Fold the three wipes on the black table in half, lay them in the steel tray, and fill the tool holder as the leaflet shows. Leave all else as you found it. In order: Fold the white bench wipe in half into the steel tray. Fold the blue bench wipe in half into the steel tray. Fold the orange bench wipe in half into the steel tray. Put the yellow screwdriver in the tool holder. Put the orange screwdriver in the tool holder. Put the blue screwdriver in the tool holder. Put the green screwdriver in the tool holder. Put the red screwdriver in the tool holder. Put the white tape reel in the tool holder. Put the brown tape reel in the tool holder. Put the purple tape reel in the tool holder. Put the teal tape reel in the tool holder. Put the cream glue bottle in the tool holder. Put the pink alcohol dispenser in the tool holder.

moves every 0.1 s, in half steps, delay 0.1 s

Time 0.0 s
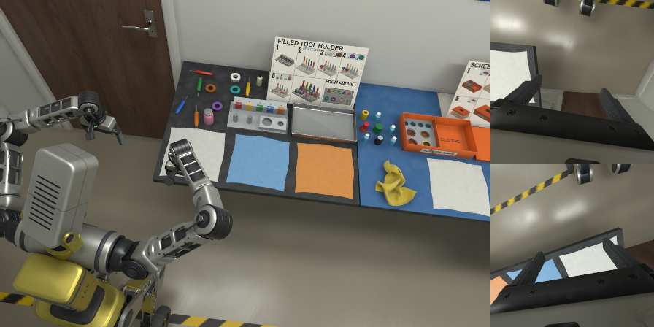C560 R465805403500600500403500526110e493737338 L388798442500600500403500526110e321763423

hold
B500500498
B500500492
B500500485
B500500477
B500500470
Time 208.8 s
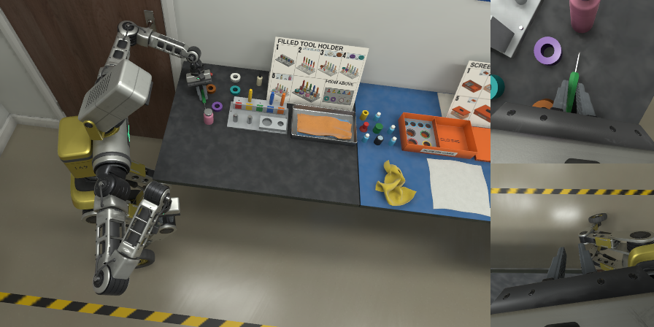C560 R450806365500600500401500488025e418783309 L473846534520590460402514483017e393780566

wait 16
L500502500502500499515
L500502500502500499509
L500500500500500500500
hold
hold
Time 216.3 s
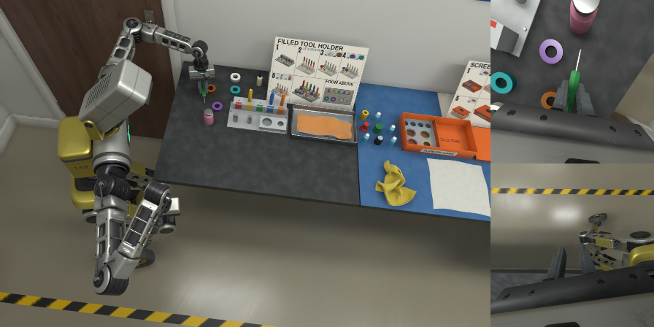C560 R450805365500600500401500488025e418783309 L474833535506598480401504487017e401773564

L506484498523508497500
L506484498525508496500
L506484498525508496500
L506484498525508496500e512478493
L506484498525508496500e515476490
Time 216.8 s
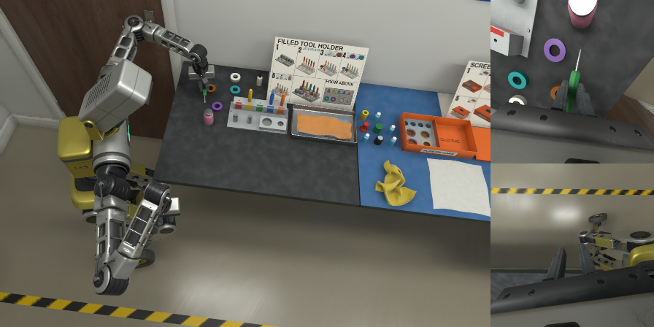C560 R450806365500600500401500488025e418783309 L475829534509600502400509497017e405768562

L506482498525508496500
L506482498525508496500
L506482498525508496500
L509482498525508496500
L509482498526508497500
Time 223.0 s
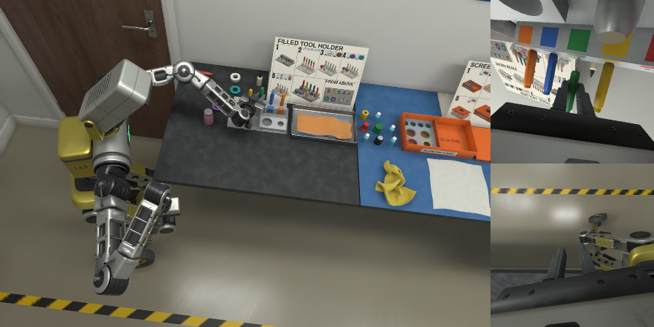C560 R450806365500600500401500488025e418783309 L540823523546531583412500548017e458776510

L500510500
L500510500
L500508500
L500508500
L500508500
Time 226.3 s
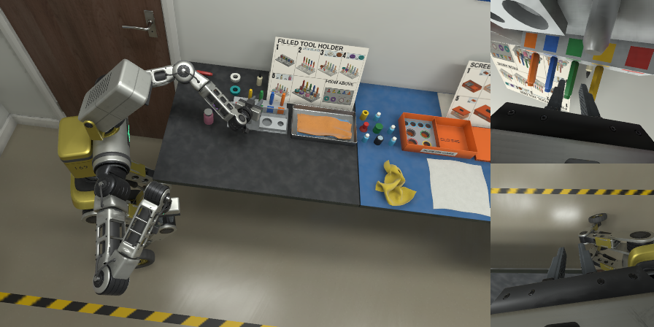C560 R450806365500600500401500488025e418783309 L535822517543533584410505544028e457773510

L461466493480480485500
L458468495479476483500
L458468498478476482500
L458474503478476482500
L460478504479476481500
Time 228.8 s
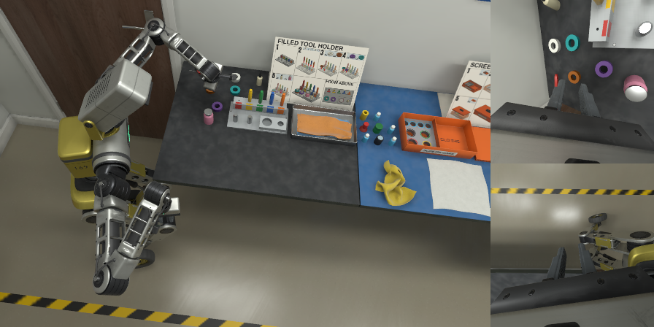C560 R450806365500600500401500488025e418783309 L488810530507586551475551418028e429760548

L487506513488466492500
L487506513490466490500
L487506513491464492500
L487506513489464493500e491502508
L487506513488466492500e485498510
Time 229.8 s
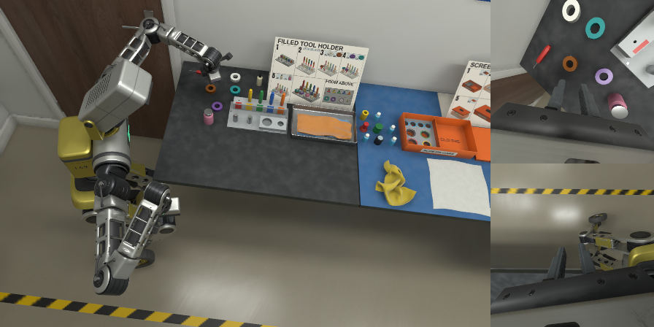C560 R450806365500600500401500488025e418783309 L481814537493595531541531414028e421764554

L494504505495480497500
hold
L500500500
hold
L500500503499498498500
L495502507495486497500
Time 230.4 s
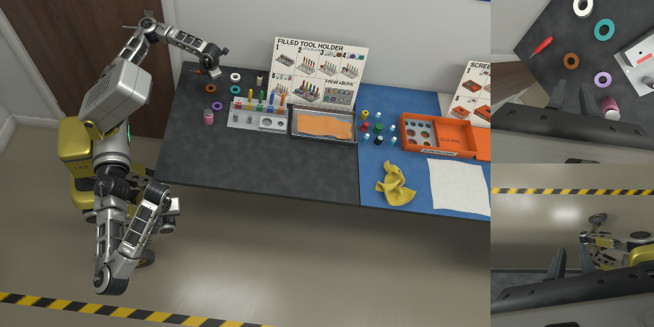C560 R450806365500600500401500488025e418783309 L480815538492596527552527419028e420765555

L492506509491472495500
L490506510488466492500
L489506512488464492500
L489506512488464492500
L492506512489466493500
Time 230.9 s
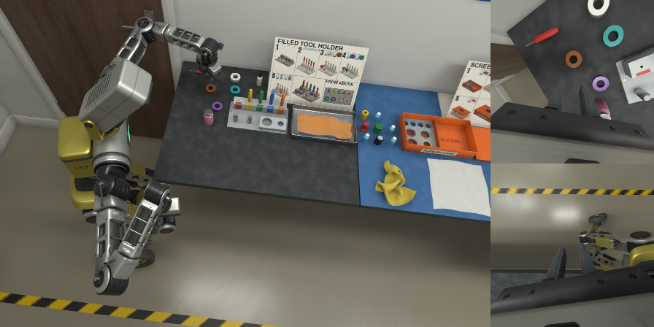C560 R450806365500600500401500488025e418783309 L478816541493599515574516435028e414768559

L492504512491466492500
L492506512491466492500
L492506512489466493500
L492506512491466495500
L493506516496464495500
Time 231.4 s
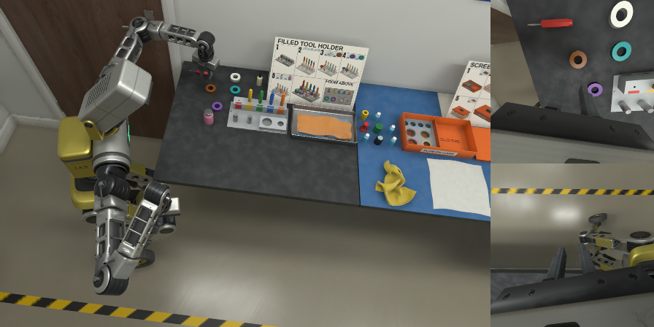C560 R450806365500600500401500488025e418783309 L476818544497600504592504462028e408771562

L494508518500464497500
L495508519503464500500
L493508521505464503500
L495510522508464504500e502494499
L495510522509466505500
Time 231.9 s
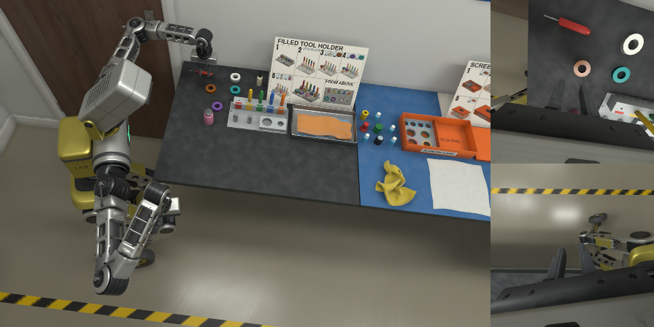C560 R450806365500600500401500488025e418783309 L474820549496600505600504496028e406771562

L496508521509466505500
L495510522509464505500
L493510521507464505500
L493508521507464505500
L495508522509464505500
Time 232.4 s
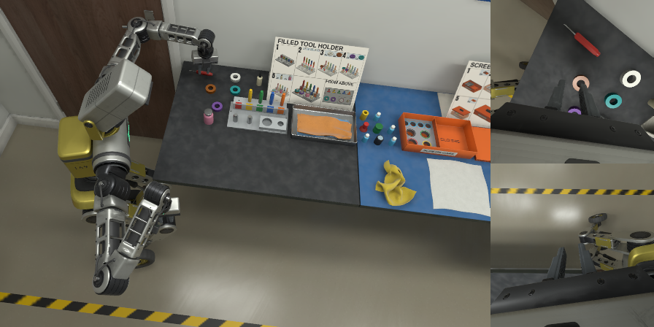C560 R450806365500600500401500488025e418783309 L472822555488599510595508531028e408771562

L495508522509464505500
L495510519509464505500
L495510519508464504500
L493508521508464504500
L493508521508464507500
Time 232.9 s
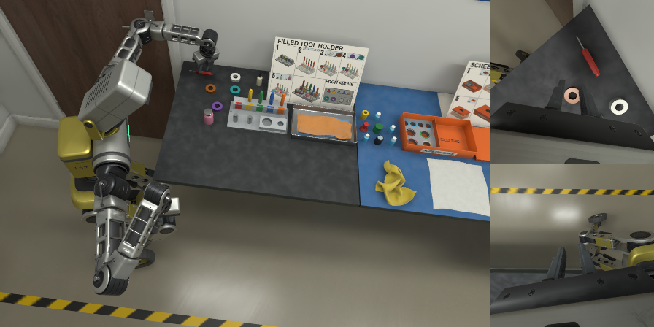C560 R450806365500600500401500488025e418783309 L471825561480597512578508562028e410772561

L495508519508464507500
L495510519508466504500
L495510519508466504500e509496495
L495508519509464505500
L495508519509464505500
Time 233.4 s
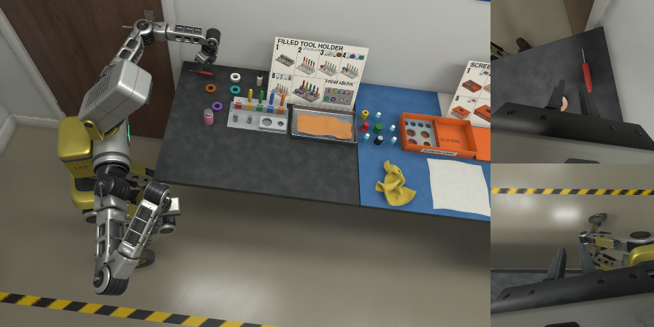C560 R450806365500600500401500488025e418783309 L469827567471595511552506585028e414772560

L495510519507466505500
L495512519507468505500
L497516518508472504500
L498524517507480502500
L498530517503488500500
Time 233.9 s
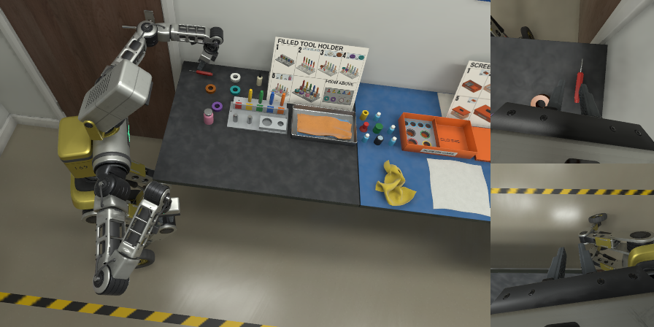C560 R450806365500600500401500488025e418783309 L468831572464593508524501597028e417774559

L501536517500494500500
L503538516
L503534513
L500528510
L501520507
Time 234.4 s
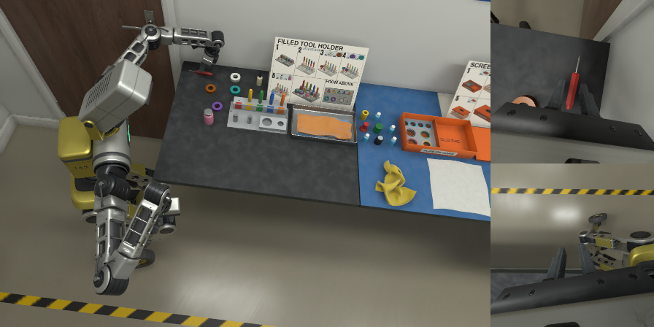C560 R450806365500600500401500488025e418783309 L468840576463593507520501598028e419778558

L501512504
hold
hold
hold
L500502500
L501506502
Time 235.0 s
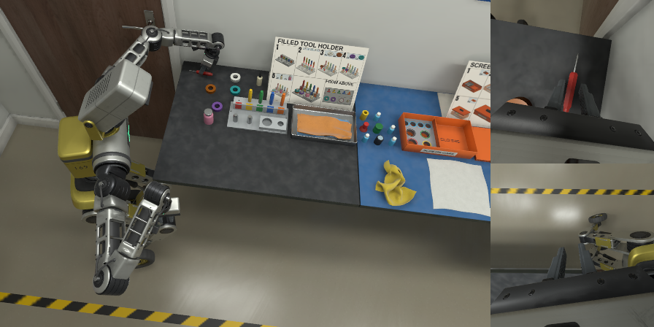C560 R450806365500600500401500488025e418783309 L468843577463593507520500598028e419778558

L503510500501498502500
L503512500
L501510502
L500508500
L500508500
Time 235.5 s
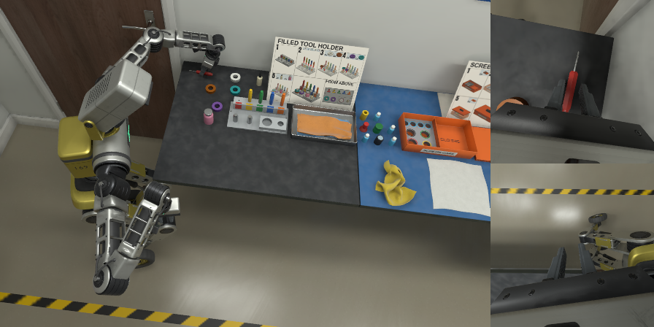C560 R450806365500600500401500488025e418783309 L469845577463592507519500598028e420779558

L500508500
hold
L500502500
L502502499
L500504500
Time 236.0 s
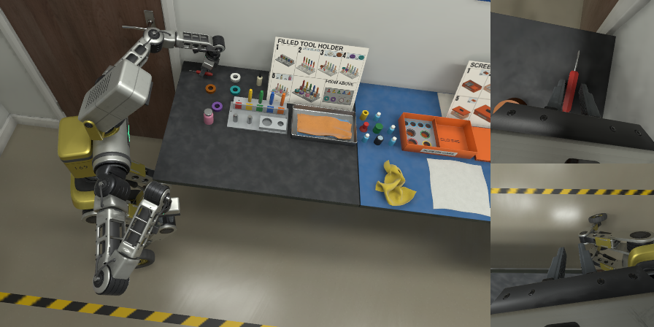C560 R450806365500600500401500488025e418783309 L469847577463592507519500598028e421780557

hold
L500502500
hold
L500502500
L500504500
hold
L500500500
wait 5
L500502500500500497472
hold
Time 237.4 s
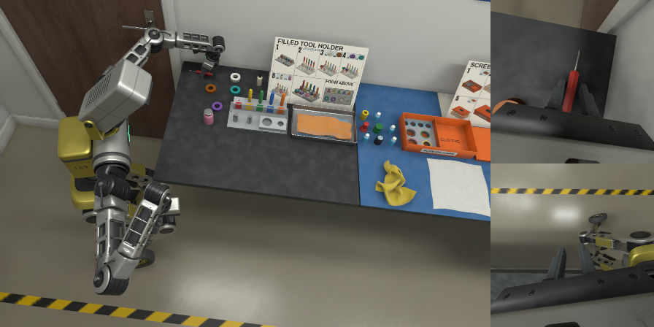C560 R450806365500600500401500488025e418783309 L469847577463593507519500598024e420780558

hold
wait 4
L500500500
L500498500
L500492500
L499486498
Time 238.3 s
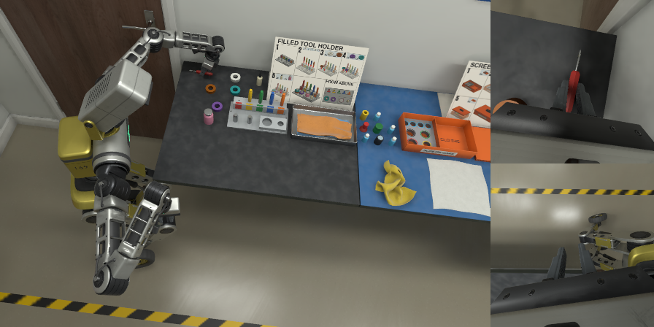C560 R450806365500600500401500488025e418783309 L469846577464593507519500598017e420780558

L499482496
L499478496
L502472496
L502470493499500498500
L504470492497500497500
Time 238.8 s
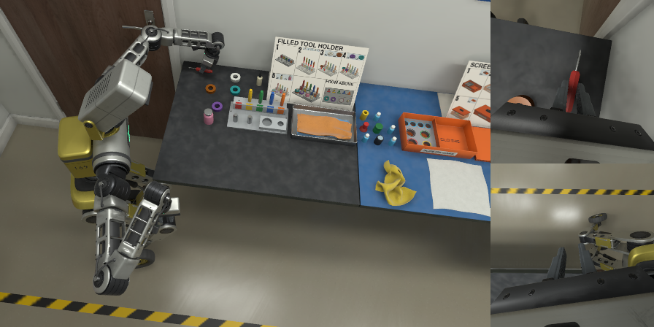C560 R450806365500600500401500488025e418783309 L469840575464593507519500598017e418777558

L505470491496500495500
L510472487495502491500
L515472483494504487500
L517472479492506483500
L521472475491506482500
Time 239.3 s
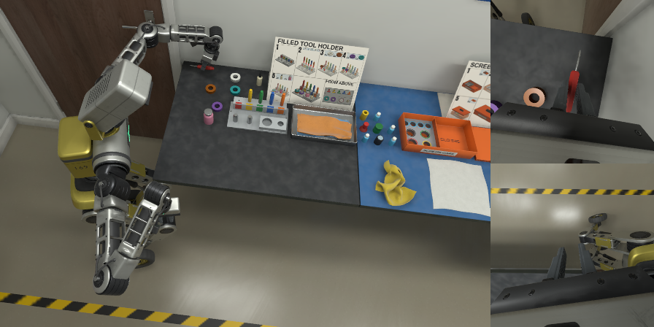C560 R450806365500600500401500488025e418783309 L472832571474597503522503597017e415775560

L524474476489506480500
L526474474488506479500
L526474474490506478500
L524474473488506476500
L524474473487506477500
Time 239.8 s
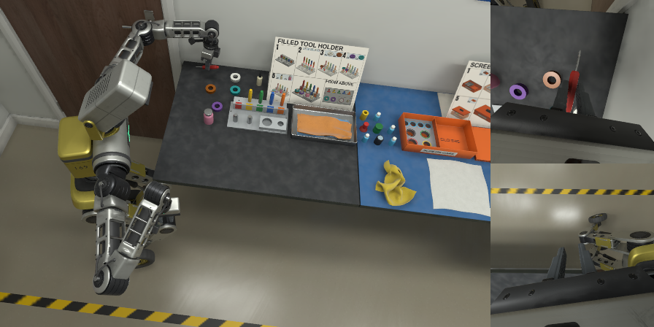C560 R450806365500600500401500488025e418783309 L479825564495600494529507595017e410774562

L526474474488508479500
L527476473490508478500
L524480473488506476500
L524484473488506476500
L524486473490506478500
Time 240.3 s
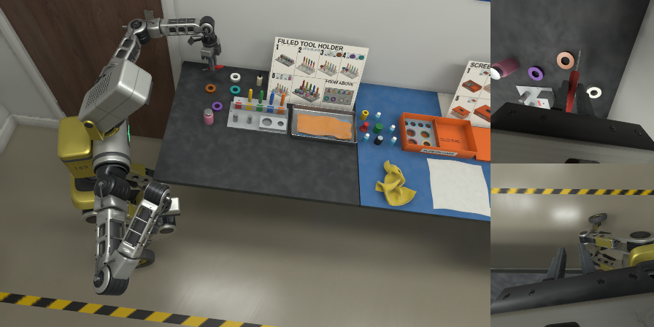C560 R450805365500600500401500488025e418783309 L486819557516597483537510592017e406774563

L526488472488506479500
L526490472488508479500
L526492474488508476500
L524492473488506476500
L524492473488506476500
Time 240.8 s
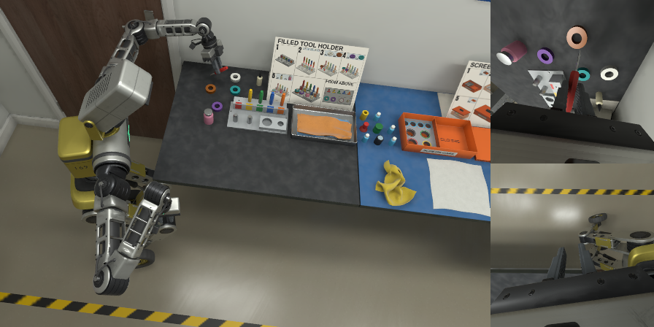C560 R450805365500600500401500488025e418783309 L493816549535589471545511589017e403777564

L526490472490506478500
L524490473488506479500
L524490473487508477500
L524490473488508476500
L523492474490506478500
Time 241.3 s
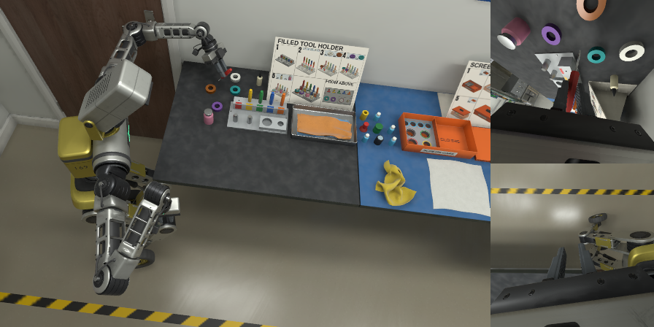C560 R450806365500600500401500488025e418783309 L500813541550576459553510584017e401779565

L523490474490506478500
L524490473488506476500
L524490473488506476500
L521490472488506479500
L521492472489506480500
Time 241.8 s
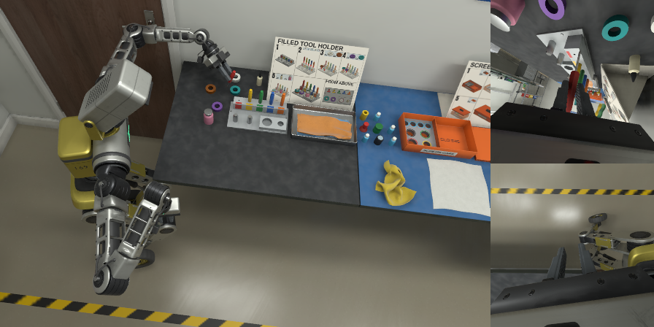C560 R450806365500600500401500488025e418783309 L506810534562559449560506580017e400782565

L521494475491506479500e506506495
L521500478492506481500e507506499
L519506479492506483500
L517516483492504486500
L517520486494502489500
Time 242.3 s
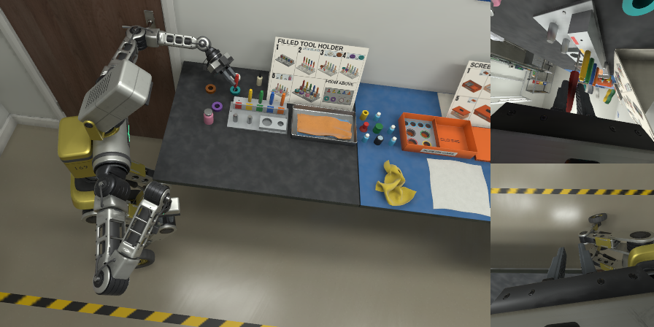C560 R450806365500600500401500488025e418783309 L512811528568544441565502576017e403785564

L516520487495502491500
L512520490497502493500
L509518492
L508516494499502498500
L506510498499502498500
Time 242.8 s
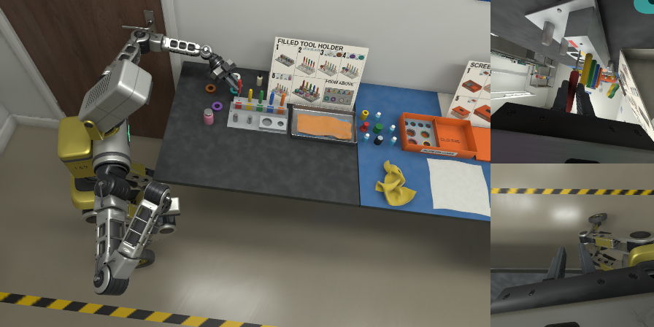C560 R450806365500600500401500488025e418783309 L515817525569538439566501575017e406789563

L503506500500500497500
hold
hold
hold
L500500497501500504500
L501502494505500509500
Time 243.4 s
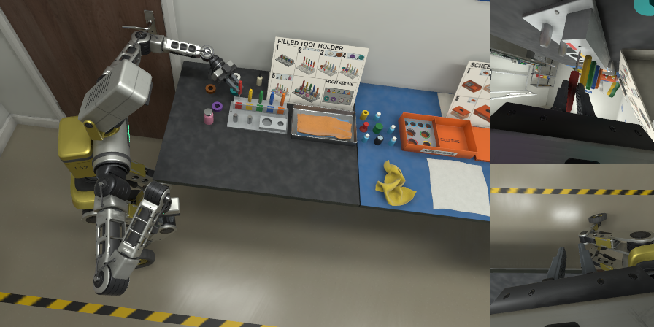C560 R450806365500600500401500488025e418783309 L516818525570538439566500575017e406789563

L503504495508500509500
L502506499
L500506500
L498506501
L500504500
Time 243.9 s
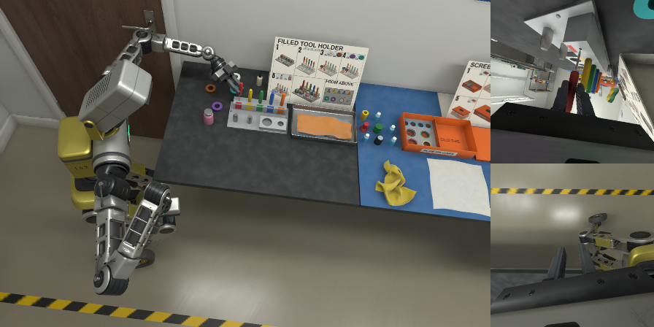C560 R450806365500600500401500488025e418783309 L516819524568543440566501575017e407788563

L500504500
L500504500
L500504500
L500506500
L500508500
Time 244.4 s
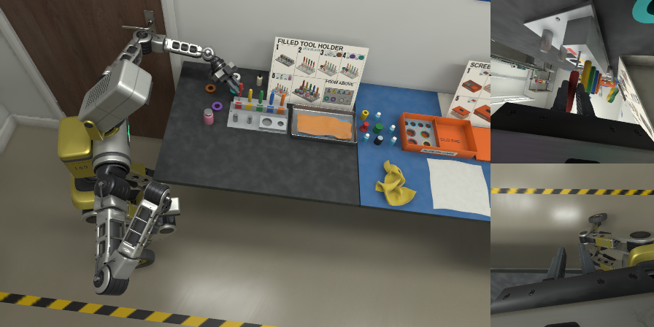C560 R450806365500600500401500488025e418783309 L516820524568543440566501575017e407789563

L500510500
L500510500
L500508500
L500508500
L500508500
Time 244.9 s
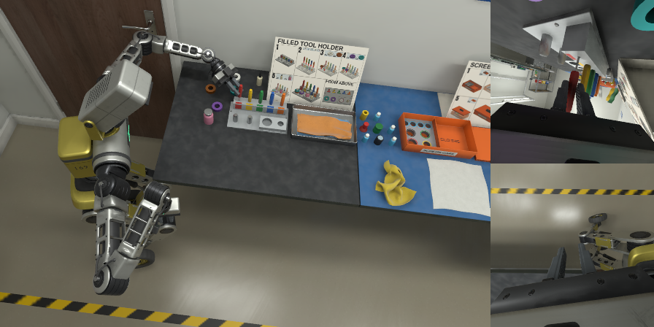C560 R450806365500600500401500488025e418783309 L516823524568543440566500575017e408790563

L500508500
L500508500
L500510500
L500510500
L500508500
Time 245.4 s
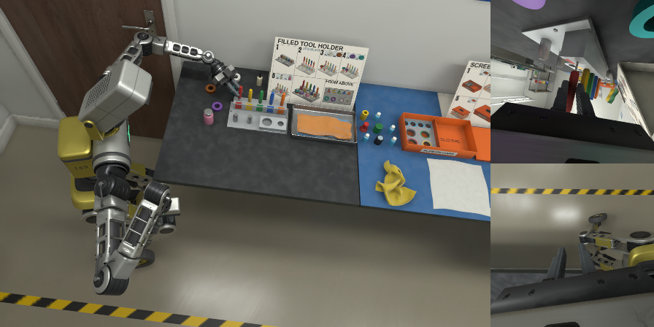C560 R450806365500600500401500488025e418783309 L516825524568543440566501575017e408791563

L498508501
L498508501
L500510500
L499510498
L499508498
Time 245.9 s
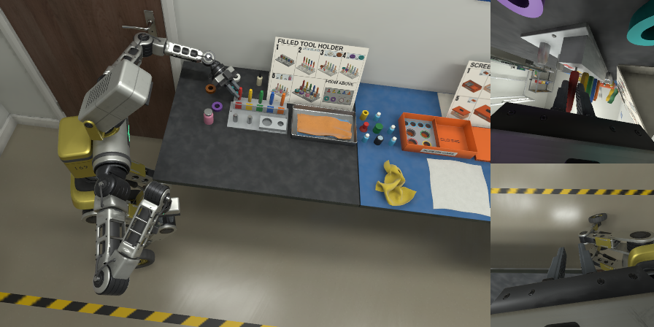C560 R450806365500600500401500488025e418783309 L516828524568543440566500575017e408792562

L500506500
hold
hold
hold
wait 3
L498500501500500500514
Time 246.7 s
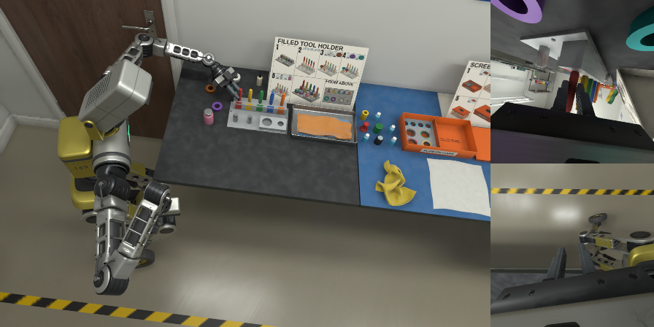C560 R450806365500600500401500488025e418783309 L516829524568543440566501575017e408792562

L498500501500500500509
hold
hold
hold
hold
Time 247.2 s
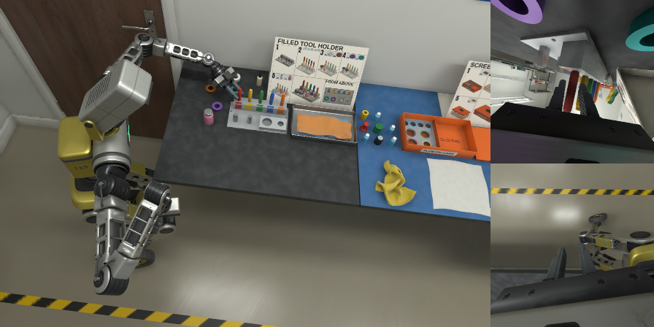C560 R450806365500600500401500488025e418783309 L516829524568543440566501575026e408792562

hold
hold
L497498503
L491492508500502500520
L481484515503504500500
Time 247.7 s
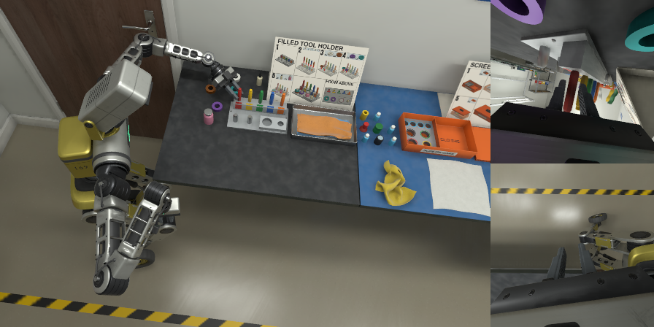C560 R450806365500600500401500488025e418783309 L515828525567543440566501575030e407792563

L476482522507506499500
L475482523514510499500
L476484522519516498500
L479486519523520497500
L483490517526522497500
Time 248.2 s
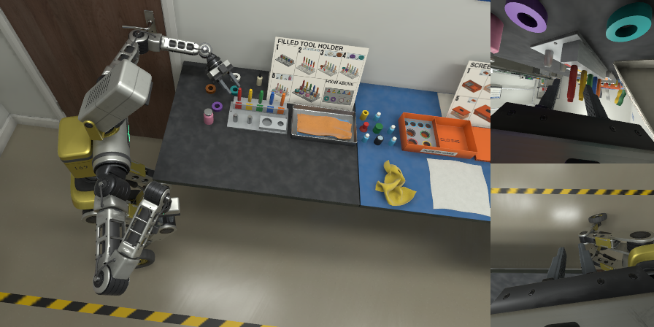C560 R450806365500600500401500488025e418783309 L508823531561551439575489565046e403788564

L483490514529524497500
L484492513529524497500
L486492514527524496500
L484492515527524496500
L484490515529524497500
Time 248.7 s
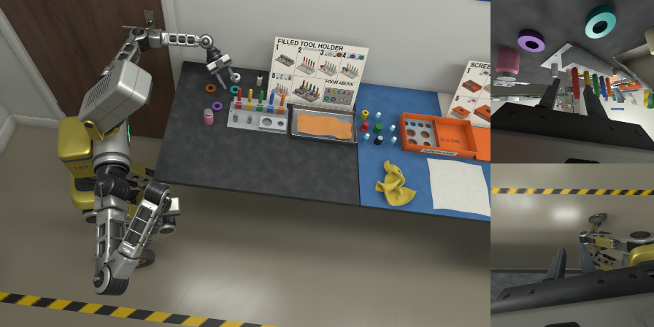C560 R450806365500600500401500488025e418783309 L504821535549565442586472541046e405785564

L485492517529522497521
L488494517527522496500
L490498516526524497500
L494502515527524499500
L498504517529524497500
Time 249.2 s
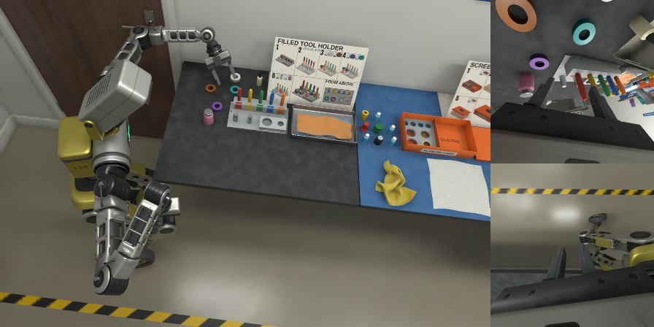C560 R450806365500600500401500488025e418783309 L501820540539578452592462512067e408782563

L501506517527524496500
L501508517527522496500
L501508517529522497500
L501506517529524497500
L501506517527524496500
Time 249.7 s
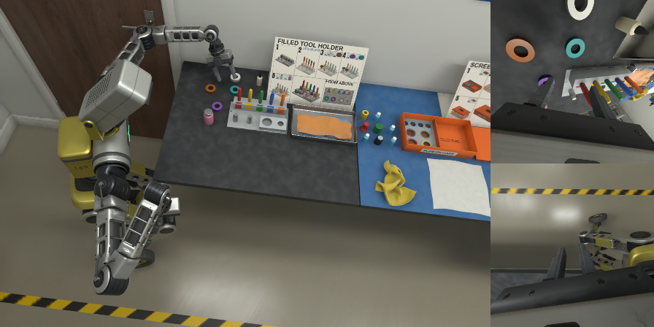C560 R450806365500600500401500488025e418783309 L501821544532589466590460480067e412780562

L502506519527524496500e505486496
L502506519527522496500
L502506519527522496500
L502508519529524497500
L502506519529524497500
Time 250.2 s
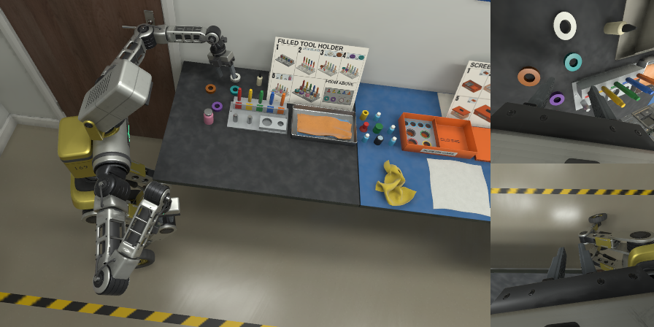C560 R450806365500600500401500488025e418783309 L501823550530594484580466451067e413778561

L506508521527524496500
L507512525527522496500
L512518531529522497500
L518520535529524497500
L521524539527524496500
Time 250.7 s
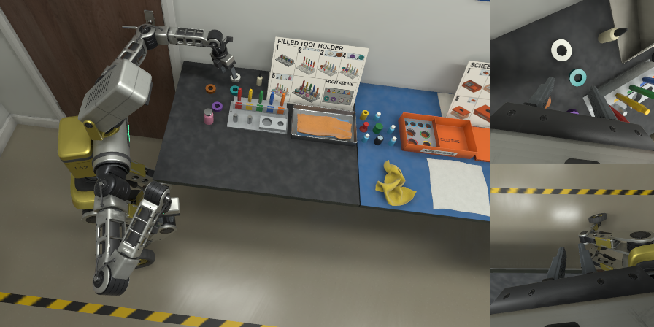C560 R450806365500600500401500488025e418783309 L504827557531595503565481427067e415778560

L523528541527522496500
L521530539526520497500
L522530536523520497500
L518532532517516496500
L516534526513510497500
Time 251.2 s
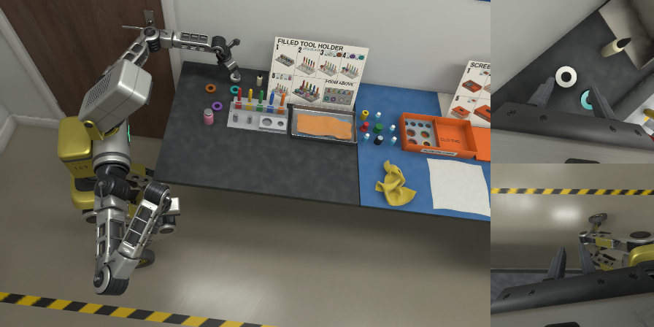C560 R450806365500600500401500488025e418783309 L510835568536592517549498413067e418781559

L512532518
L509526511
L505518506502500499500
L503510503
L501504502
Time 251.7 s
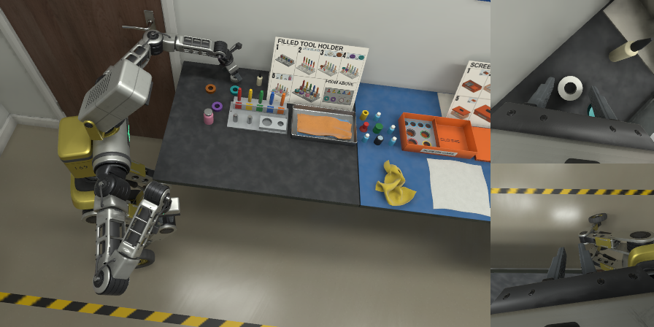C560 R450806365500600500401500488025e418783309 L512842571537591520547500412067e420783558

hold
hold
L498508501
L500516503499500498500
L500520503
L498518501
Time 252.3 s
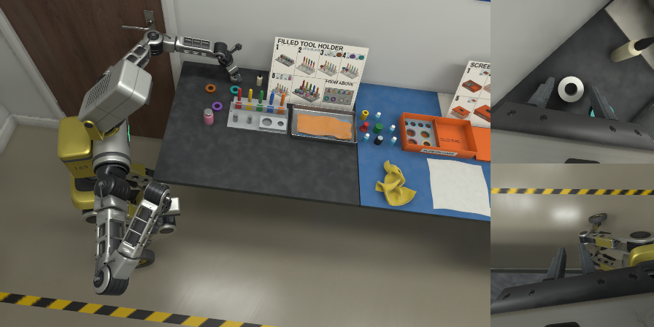C560 R450806365500600500401500488025e418783309 L512844571537591520547500412067e420785558

L500512500
L500508500
hold
hold
L500500500500500500492
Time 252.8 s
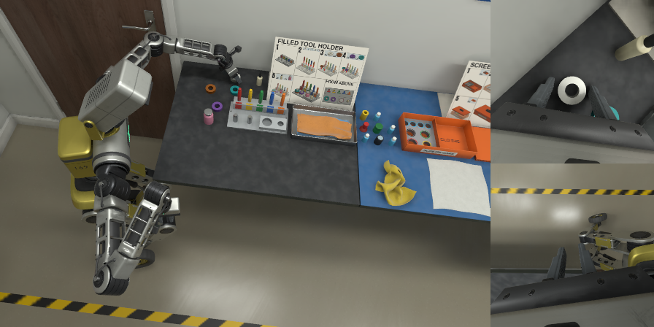C560 R450806365500600500401500488025e418783309 L512847571538591520547499412067e420785558

hold
hold
hold
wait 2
L500500500500500500460
L500500500500500500460
